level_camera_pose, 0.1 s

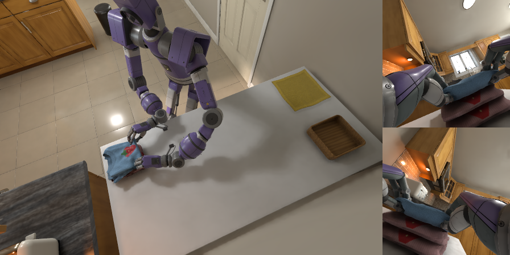R -422 958 430, -57 55 -61, -54 -81 -22, 2, tips 17 40 124, 21 58 127, 2 55 126, -13 48 121. L -374 958 310, -83 55 3, 54 81 22, 4, tips 19 -36 125, 21 -56 127, 4 -53 126, -13 -47 122. Base. Camera 1833, -8 88 47, 100 9 0
R394740358443555439446419478002t500500500i500500500m500500500r500500500 L407739328417555503554581522004t500500500i500500500m500500500r500500500 B500500500

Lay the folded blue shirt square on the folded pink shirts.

R395740358443555439446419478000t504536480i499474488m502488493 L407739328417555503555581522000t501460479i498526487m501512494
